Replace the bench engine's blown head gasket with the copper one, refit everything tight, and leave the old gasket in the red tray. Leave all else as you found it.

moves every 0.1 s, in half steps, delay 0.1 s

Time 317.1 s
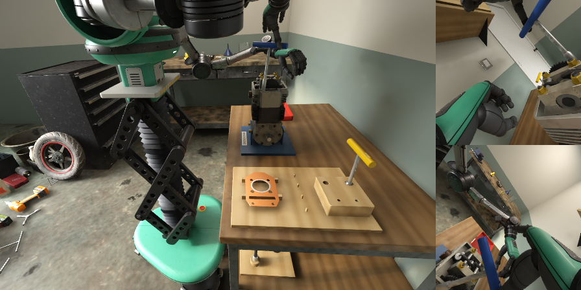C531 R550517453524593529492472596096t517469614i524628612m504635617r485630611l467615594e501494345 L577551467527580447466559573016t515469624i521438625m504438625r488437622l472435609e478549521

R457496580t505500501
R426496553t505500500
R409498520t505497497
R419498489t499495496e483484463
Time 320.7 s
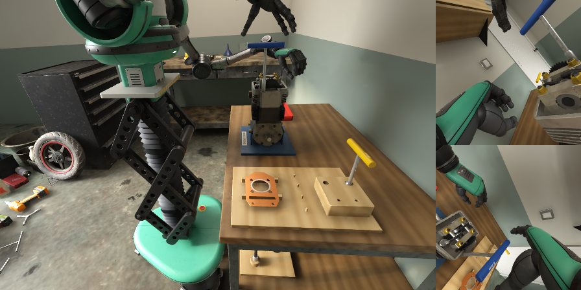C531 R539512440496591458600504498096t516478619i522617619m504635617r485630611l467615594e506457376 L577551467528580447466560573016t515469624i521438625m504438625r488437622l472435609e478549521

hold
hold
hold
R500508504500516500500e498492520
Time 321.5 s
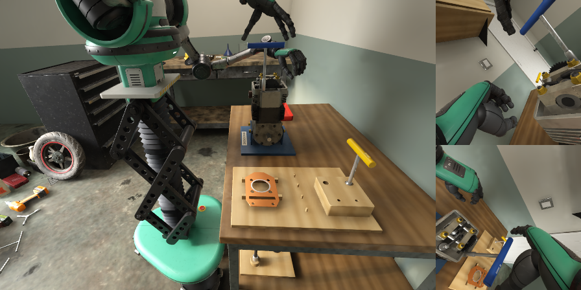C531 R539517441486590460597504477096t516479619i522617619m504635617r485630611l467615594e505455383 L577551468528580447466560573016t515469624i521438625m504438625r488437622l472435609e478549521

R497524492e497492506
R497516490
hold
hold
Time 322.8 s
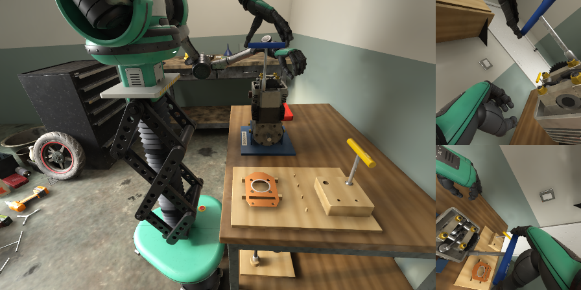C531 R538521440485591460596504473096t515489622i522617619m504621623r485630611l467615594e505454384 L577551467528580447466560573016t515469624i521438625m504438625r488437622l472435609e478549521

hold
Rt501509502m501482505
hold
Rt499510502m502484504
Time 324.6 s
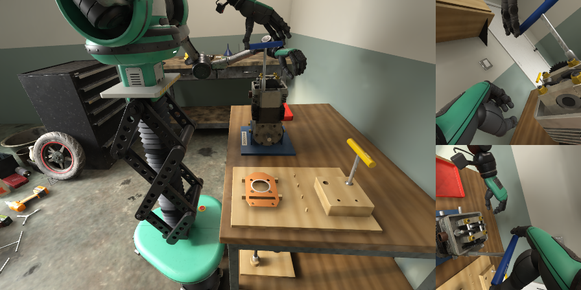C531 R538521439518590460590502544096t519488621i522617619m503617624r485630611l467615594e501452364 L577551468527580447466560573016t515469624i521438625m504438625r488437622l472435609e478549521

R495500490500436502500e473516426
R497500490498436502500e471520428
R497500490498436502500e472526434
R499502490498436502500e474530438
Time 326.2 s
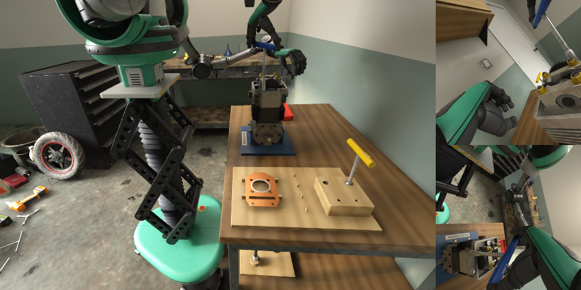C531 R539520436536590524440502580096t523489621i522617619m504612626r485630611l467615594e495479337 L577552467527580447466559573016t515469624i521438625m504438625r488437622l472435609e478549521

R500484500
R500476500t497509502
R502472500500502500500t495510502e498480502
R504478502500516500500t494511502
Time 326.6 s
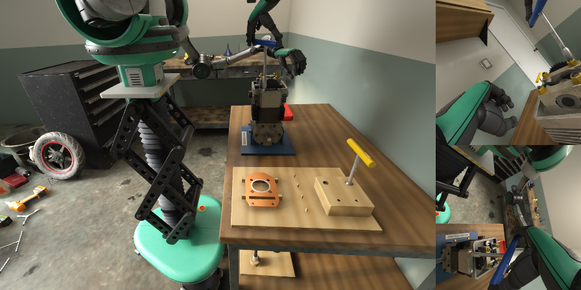C531 R539517436536590524440503580096t522488620i522617619m504613626r485630611l467615594e495477337 L577551467528580447466560573016t515469624i521438625m504438625r488437622l472435609e478549521

R506488503500534500500t494512502
R506498503500546500500t497512502
R510496505502552500500t501512503m500486503
R510496505502554500500e486458499
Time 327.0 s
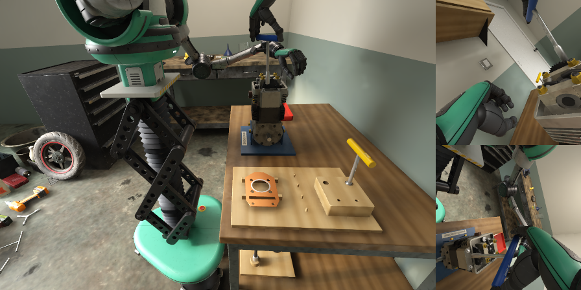C531 R541516437540590514460503592096t518487619i522617619m504615625r485630611l467615594e493472336 L577551467527580447466560573016t515469624i521438625m504438625r488437622l472435609e478549521

R512498505502556500500e489452507
R512498505500556500500e491448513
R513496507500554500500e496448520
R513496507502554500500
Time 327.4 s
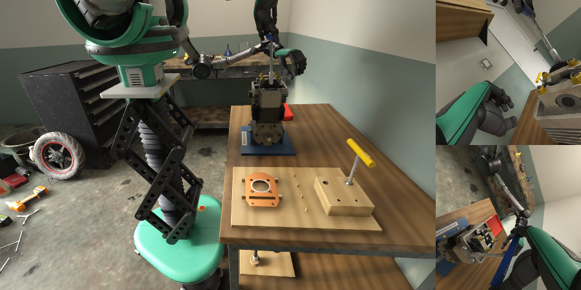C531 R544516437542591499498503600096t521486620i522617619m504615625r485630611l467615594e491462338 L577551467527580447466560573016t515469624i521438625m504438625r488437622l472435609e478549521

R513496507502556500500
R512496505502556500500
R514496505500556500500
R514498505500556500500e512466549
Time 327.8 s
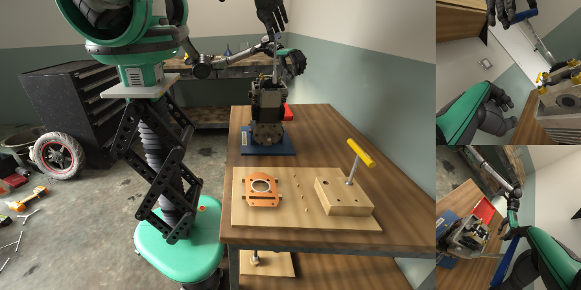C531 R547515437539591483535502594096t520486619i522617619m503615625r485630611l467615594e493455345 L577551467528580447466560573016t515469624i521438625m504438625r488437622l472435609e478549521

R515498507500556500500e513466553
R514496505502556500500e515474555
R514496505502554500500e515478557
R516498505500554500500e516480561
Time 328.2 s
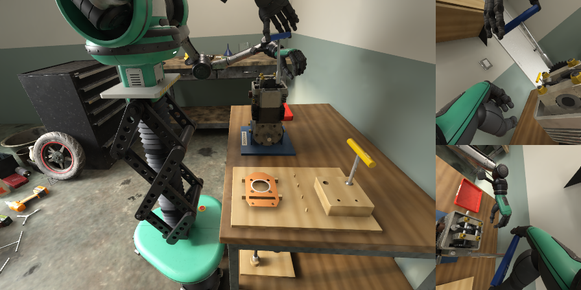C531 R549515438529591470568502573096t520486619i522617619m503615625r485630611l467615594e495449356 L577551468528580447466560573016t515469624i521438625m504438625r488437622l472435609e478549521

R514502505500552500500
R510512503500538500500
R504522502500520498500
R502518500
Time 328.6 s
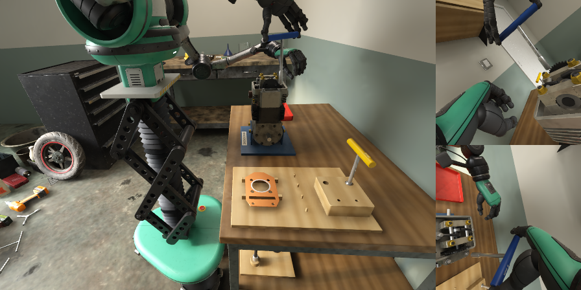C531 R552516438519591463586503551096t520486619i522617619m503615625r485630611l467615594e498448364 L577551468528580447466560573016t515469624i521438625m504438625r488437622l472435609e478549521

hold
hold
R498500500
R498500500
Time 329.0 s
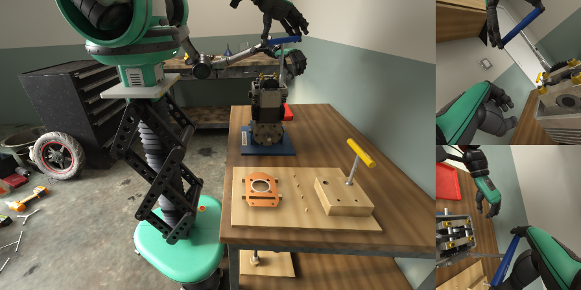C531 R552519438519591462588502548096t520486619i522617619m503615625r485630611l467615594e499448365 L577551467528580447466560573016t515469624i521438625m504438625r488437622l472435609e478549521

R500502498502500504500
R504504496509498509500
R506504495509498511500
R504502498507498505500
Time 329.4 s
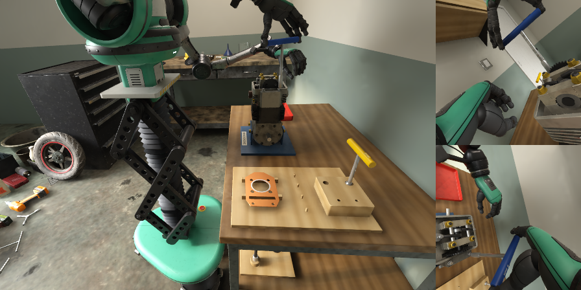C531 R552520438515593465587504549096t520486619i522617619m503615625r485630611l467615594e499450363 L577551468528580447466560573016t515469624i521438625m504438625r488437622l472435609e478549521

hold
hold
hold
hold
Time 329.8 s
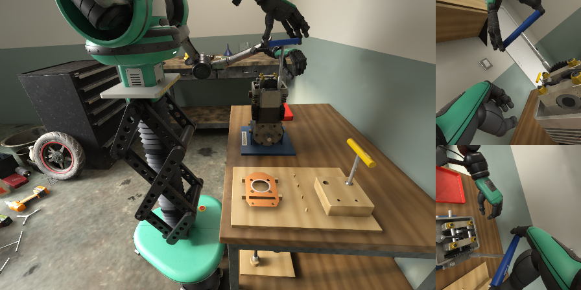C531 R553520438514593467587504550096t520486619i522617619m503615625r485630611l467615594e499451362 L577551467527580447466560573016t515469624i521438625m504438625r488437622l472435609e478549521

hold
R502502498500498500500
R502504500
R500506500
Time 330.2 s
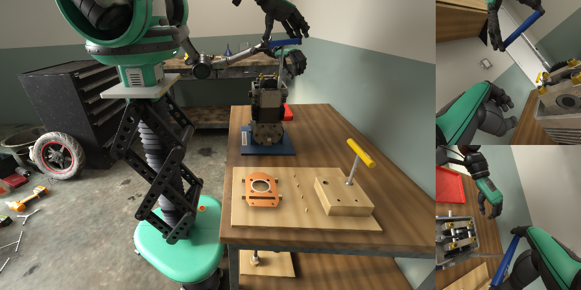C531 R553520438515593467586504550096t520486619i522617619m503615625r485630611l467615594e499451362 L577551467527580447466560573016t515469624i521438625m504438625r488437622l472435609e478549521

R500504500
R498504500
hold
hold
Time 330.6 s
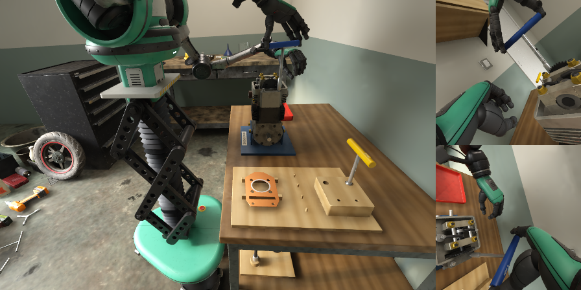C531 R553522438515593467586504550096t520486619i522617619m503615625r485630611l467615594e500451362 L577551467527580447466560573016t515469624i521438625m504438625r488437622l472435609e478549521

hold
R500500500
R500504500500498500500
R498504500500480500500
R494502499500460500500e491508465
R494500497500448500500
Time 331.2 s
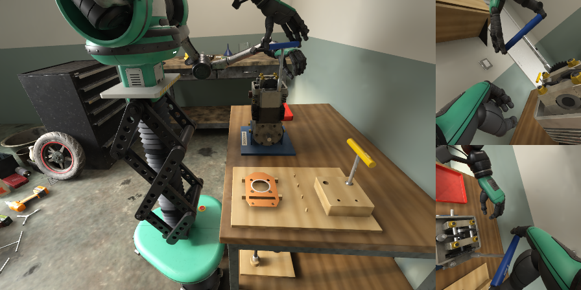C531 R553522438517593468582504558096t520486619i522617619m503615625r485630611l467615594e499452359 L577551468527580447466560573016t515469624i521438625m504438625r488437622l472435609e478549521

R493498495500446500500
R493500495500446500500
R493500495500446500500
R493500495498446502500
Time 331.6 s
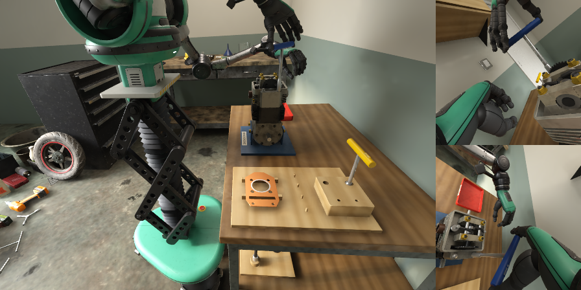C531 R552522437528593477555504583096t520486620i522617619m503615625r485630611l467615594e497457349 L577551467527580447466560573016t515469624i521438625m504438625r488437622l472435609e478549521

R495500494498446502500e491524467
R495500492498446502500
R497500492500446500500
R497502492498446500500
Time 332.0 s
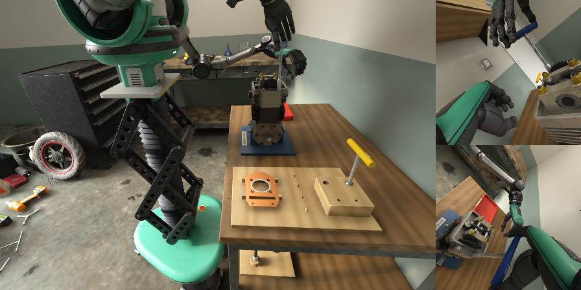C531 R551522437534593489521504598096t521487620i522617619m502616625r485630611l467615594e495463343 L577551468527580447466560573016t515469624i521438625m504438625r488437622l472435609e478549521

R497502492498446500500
R497502492498446500500
R497502492498450500500
R499502494498466500500
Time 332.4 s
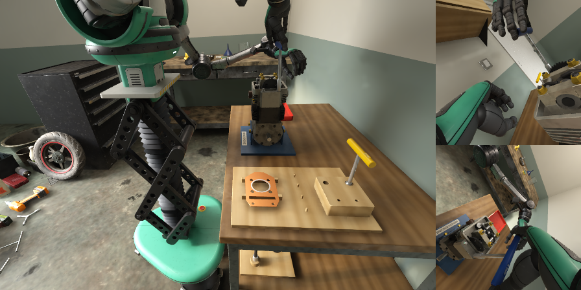C531 R551522437536593501488504599096t520487620i522617619m502616625r485630611l467615594e496470340 L577551467528580447466560573016t515469624i521438625m504438625r488437622l472435609e478549521

hold
hold
hold
Rt521495497i502512493m500516494
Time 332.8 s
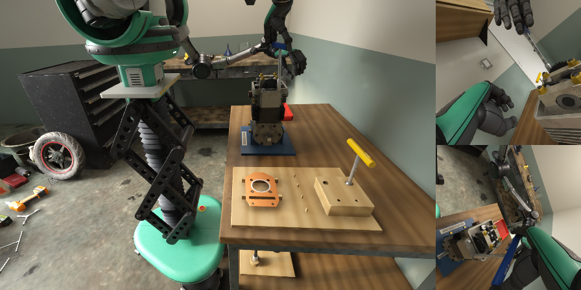C531 R551522436536593506474504596096t520487620i522617619m502616625r485630611l467615594e497474340 L577551468528580447466560573016t515469624i521438625m504438625r488437622l472435609e478549521

Rt511487496m502520490
Rt504486496m503520490
Rt491489497m502513492
Rt489494498m500503499
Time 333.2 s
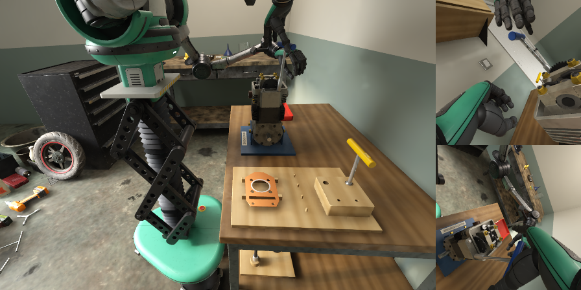C531 R551522436536593506474504596096t528473616i524627613m505638614r485630611l467615594e497474341 L577551467527580447466560573016t515469624i521438625m504438625r488437622l472435609e478549521

Rt490497499m499497502
Rt493498499
hold
hold
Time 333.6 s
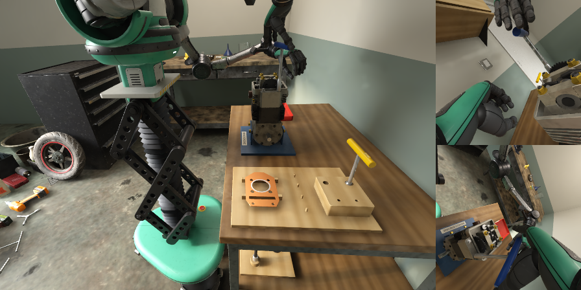C531 R551522436536593505474504596096t518471616i524627613m504636616r485630611l467615594e497474341 L577551467528580447466560573016t515469624i521438625m504438625r488437622l472435609e478549521

R504494500509504505500
R504488500517510509500e493508489
R494488503523514512500e488508483
R481492512525514512500
